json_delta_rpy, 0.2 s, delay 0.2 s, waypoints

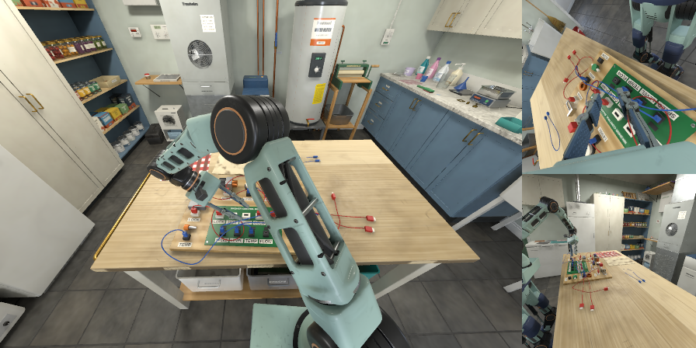R 366 239 159, 0 -71 -71, -80 43 -43, 36. Base. Camera 3 140 673, 73 5 -68, 6 -100 0

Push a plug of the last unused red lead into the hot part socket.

{"arm": {"position": {"x": 15.7, "y": -83.2, "z": 0.7}, "rotation": {"roll": 2.6, "pitch": -15.8, "yaw": -17.8}}, "base": {"forward": -0.1, "left": 0.5, "turn_left": 0.0}}
